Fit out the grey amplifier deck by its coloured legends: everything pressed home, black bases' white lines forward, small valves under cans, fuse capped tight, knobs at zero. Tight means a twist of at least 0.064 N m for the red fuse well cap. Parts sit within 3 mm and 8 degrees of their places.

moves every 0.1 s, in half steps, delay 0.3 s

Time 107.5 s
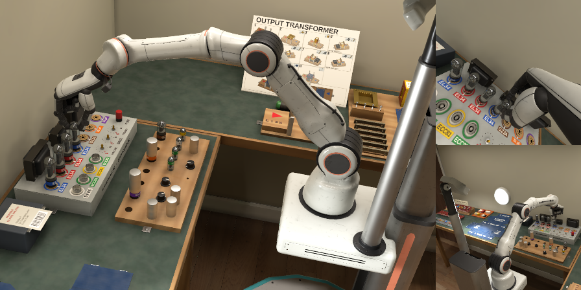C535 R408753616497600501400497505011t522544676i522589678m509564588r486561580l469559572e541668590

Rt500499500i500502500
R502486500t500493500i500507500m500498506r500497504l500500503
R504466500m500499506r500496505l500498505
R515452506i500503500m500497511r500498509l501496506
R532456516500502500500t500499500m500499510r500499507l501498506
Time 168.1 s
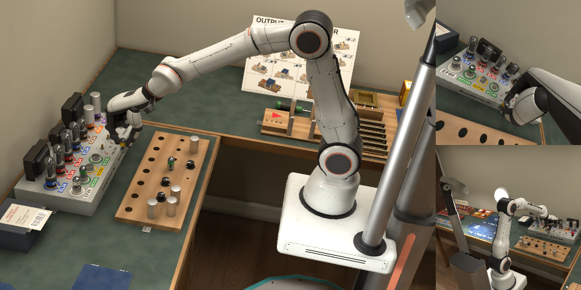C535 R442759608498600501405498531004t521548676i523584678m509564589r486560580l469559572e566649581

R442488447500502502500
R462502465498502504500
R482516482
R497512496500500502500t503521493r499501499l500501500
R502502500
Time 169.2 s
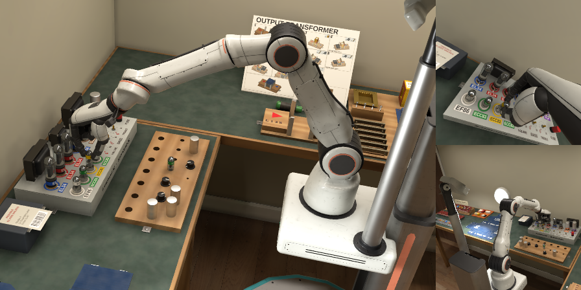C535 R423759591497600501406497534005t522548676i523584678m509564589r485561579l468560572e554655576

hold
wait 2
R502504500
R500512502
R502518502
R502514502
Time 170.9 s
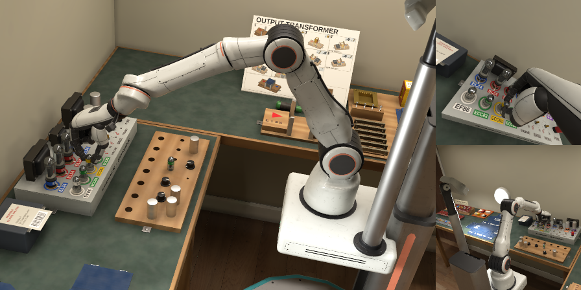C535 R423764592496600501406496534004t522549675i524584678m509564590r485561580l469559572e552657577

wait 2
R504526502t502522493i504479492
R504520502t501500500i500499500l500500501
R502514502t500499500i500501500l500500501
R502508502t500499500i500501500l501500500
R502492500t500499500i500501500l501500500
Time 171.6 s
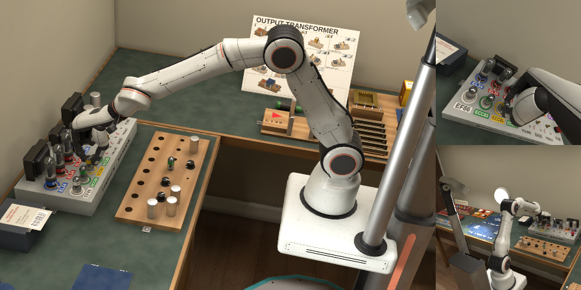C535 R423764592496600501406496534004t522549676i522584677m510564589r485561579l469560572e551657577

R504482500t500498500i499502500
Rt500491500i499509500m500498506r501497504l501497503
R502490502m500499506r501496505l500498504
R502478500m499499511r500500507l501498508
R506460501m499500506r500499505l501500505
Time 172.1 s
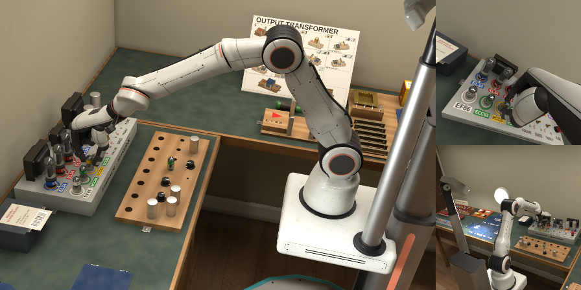C535 R423765592497600501406497534009t522545676i522587678m510564589r485561579l468560572e552657577

R525456507500496500500m499501505l501500503
R550466516500492500500m500500503r500500503l500500502
R577486526498488500500m500500503r500501504l500500502
R595504530498484500500m500500503r500500503l500500502
R603516533500484500500m500500503r500500503l501500502
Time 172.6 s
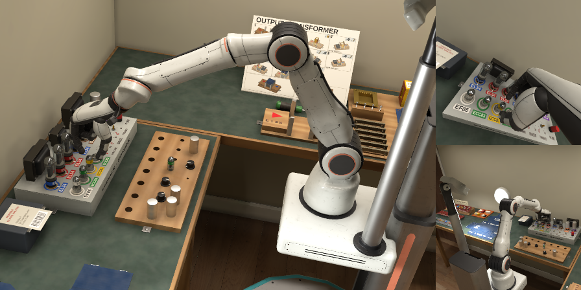C535 R425757592497600501406497533021t521537676i522596678m509562600r486557588l469557580e556654576

R603516531500484498500m500500503r500499502
R595514528498484498500r500499502l501499501
R589514527498484498500l500499501
R585514526500486498500l500499501
R585514526500486498500
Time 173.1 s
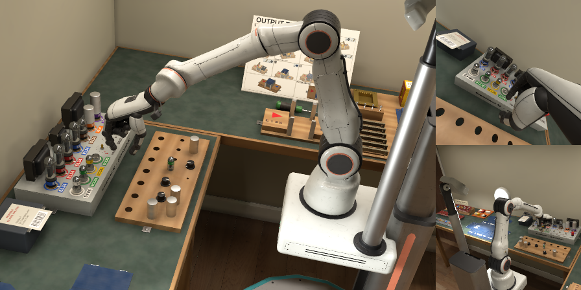C535 R450758600496600501402496519021t521537676i522596678m509562604r486558593l470557583e575645578

R585514526498486498500
R585518526498486498500
R574524521500488498500
R545536513
R515546506
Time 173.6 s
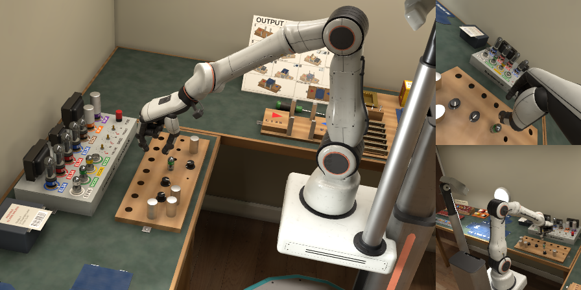C535 R474762607496600501400496506021t521537676i522596678m509562605r486557594l469555585e589642577

R502546500498498496500
R500534500
R502516500500500500500
hold
hold
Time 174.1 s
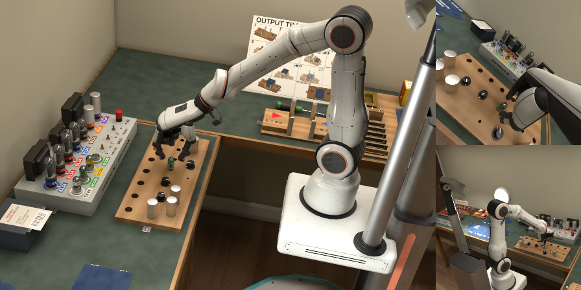C535 R484772610497600500400497500021t521537676i522596678m509562605r486557594l469555585e589642579

hold
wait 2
R500500498
R498500498
hold
hold
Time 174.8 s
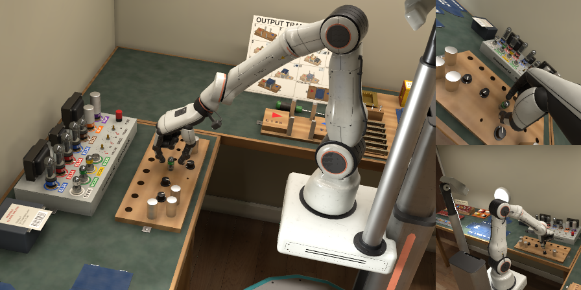C535 R484774610497600500400497500021t521537676i522596678m509562605r486557594l469555585e588642580

Rt500499500i499500500
Rt500503500i500496500
hold
R500500500t500503501i500496500
Rt500502501i500496500
Rt500503500i500496500
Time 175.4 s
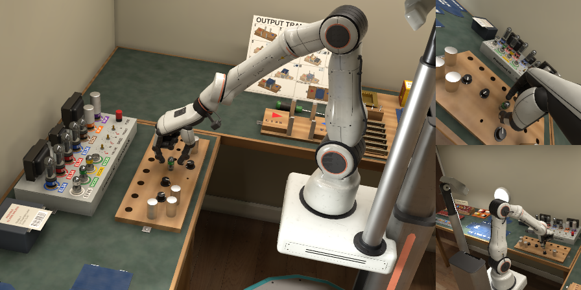C535 R484774610497600500400497500019t522538676i522595678m509562605r486557594l469555585e587642580

Rt500505500i500495500
Rt500505500i500495500
Rt499504500i500495500
Rt499505500i500495500
Rt500501500i500499500
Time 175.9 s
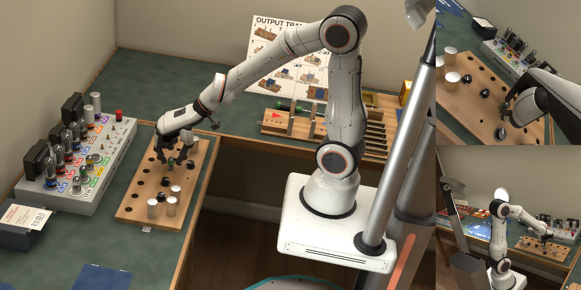C535 R483774610497600500400497500009t522544677i522587678m509562605r486557594l469555585e587642580

Rt501509497i501491497m500500498r500501498l501500498
Rt502518494i503482494m500499495r500500496l501501496
Rt503523492i504478492r500500496
Rm500500495r500500496l501501496
Rt503523493i504478492m500500495r500500496l501501497
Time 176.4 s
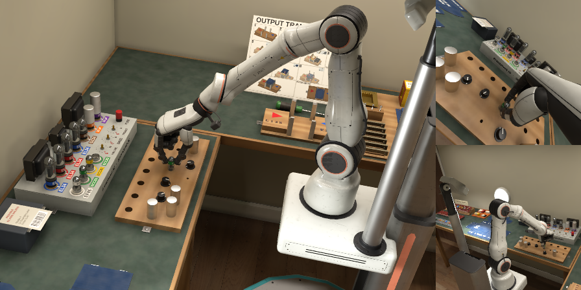C535 R483774610497600500400497500005t521547676i522584678m509562603r486557592l470556582e587642580

Rm500500496r500500496l501501497
Rm500500496r500501496l500501497
Rm500500496r499501496l500500497
Rm500500496r499501496l500501497
Rm500500496r499501497l500501497
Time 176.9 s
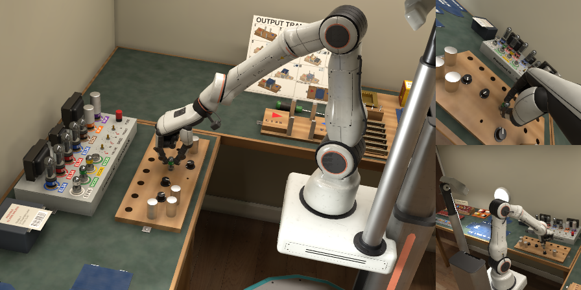C535 R483774610497600500400497500003t521548676i524584678m509562596r486557586l470557577e587642580

hold
Rm500502498r500502498l500501498
hold
hold
R500484500m500501499r499502499
R494466499500502500500
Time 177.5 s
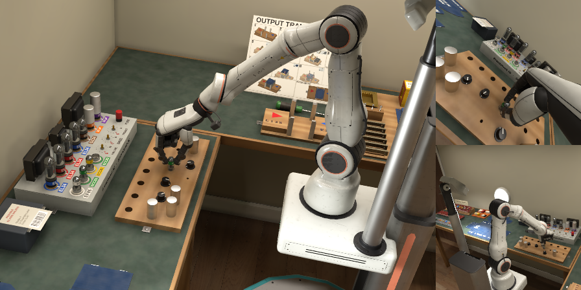C535 R483774610497600500400497500004t521548676i524584678m509563590r486559580l469559572e587642580

R468460496500506500500
R434470494500512500500
R414478492500514500500
R414480492500514500500
R414478492500516502500
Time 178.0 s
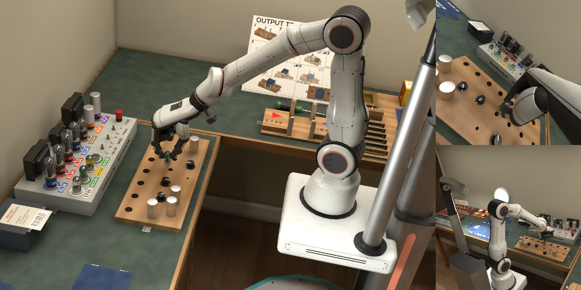C535 R478768610497600500400497503005t521548676i524584678m509564589r485561579l469560572e589642579

R416478492500516502500t504522492
R419478490502514502500
R411476489502516502500
R402476490500518502500
R404478490500518502500
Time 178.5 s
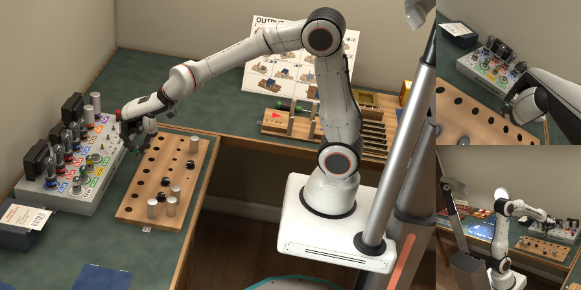C535 R454762607498600500402498517005t522548676i524584678m509564589r485561579l469560572e576645581

R410478491502516502500
R436492494502512504500
R466510498
R488514501500502502500
R500506500500502502500
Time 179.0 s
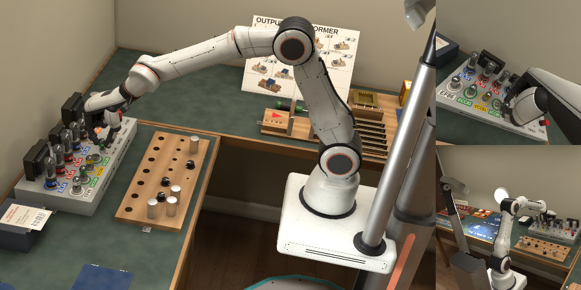C535 R429757604498600501405498532005t522548676i524584678m509564589r485561579l469560572e559653581

hold
hold
Rt505522493
hold
hold
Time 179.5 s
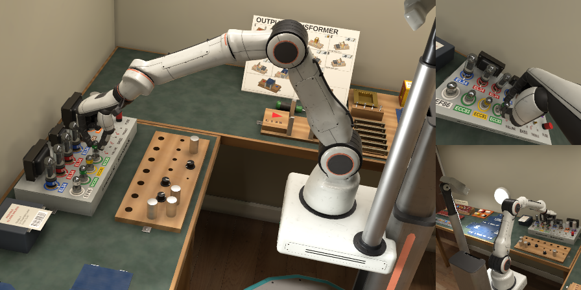C535 R426759604497600501406497534005t522548676i524584678m509564589r485561579l469560572e555655581

R504498502
hold
hold
R502504502
R502512502
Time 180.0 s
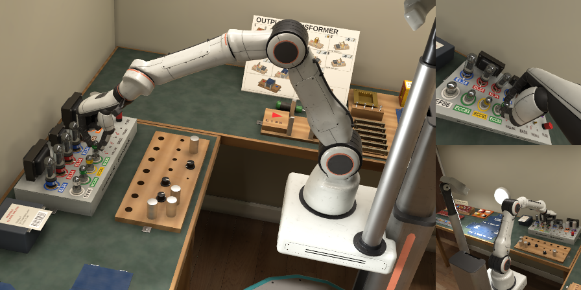C535 R426759604497600501406497534005t524548676i524584678m509564589r485561579l469560572e555655581

R502516502
R502514500
R502508500
hold
hold
